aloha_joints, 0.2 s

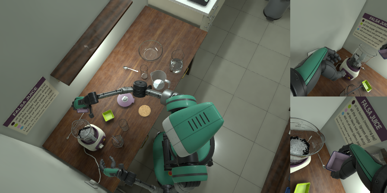R joints 79 32 -42 73 39 -84 17, 684 -267 337, 8 -15 -99, 100 3 7, 65, tips 15 5 124, 21 87 126, 4 84 125, -12 82 121, -28 83 109. L joints 23 16 -10 127 30 -74 68, 527 78 304, 29 -79 -54, -94 -34 0, 38, tips 15 -20 124, 21 -73 126, 4 -74 126, -13 -74 122, -28 -76 110. Torso joints 268. Base. Camera 237 266 1794, 1 -37 -93, -100 6 -4
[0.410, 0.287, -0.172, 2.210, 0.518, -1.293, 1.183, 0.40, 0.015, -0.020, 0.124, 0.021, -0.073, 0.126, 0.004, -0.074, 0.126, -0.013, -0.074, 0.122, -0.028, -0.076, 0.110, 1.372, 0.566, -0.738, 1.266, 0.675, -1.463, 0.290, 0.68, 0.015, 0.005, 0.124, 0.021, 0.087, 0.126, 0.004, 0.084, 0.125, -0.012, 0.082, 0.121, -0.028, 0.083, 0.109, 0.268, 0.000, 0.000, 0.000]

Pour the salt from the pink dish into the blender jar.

[0.410, 0.287, -0.172, 2.210, 0.517, -1.293, 1.183, 0.40, 0.015, -0.020, 0.124, 0.021, -0.073, 0.126, 0.004, -0.074, 0.125, -0.012, -0.074, 0.121, -0.028, -0.076, 0.110, 1.245, 0.655, -0.656, 1.292, 0.720, -1.376, 0.348, 0.53, 0.015, 0.024, 0.123, 0.021, 0.076, 0.126, 0.005, 0.076, 0.124, -0.012, 0.078, 0.122, -0.028, 0.083, 0.109, 0.268, 0.000, 0.000, 0.000]
